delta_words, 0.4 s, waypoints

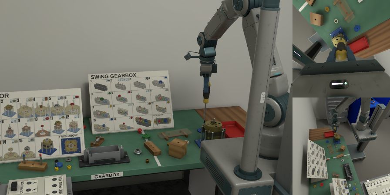R 285 571 1603, 6 100 -2, 23 0 97, 31. Base. Camera 846, 1 36 93, 100 -2 0

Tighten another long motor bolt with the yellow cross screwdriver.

R right 1 near 4 ccw 54 close 9 B500500500
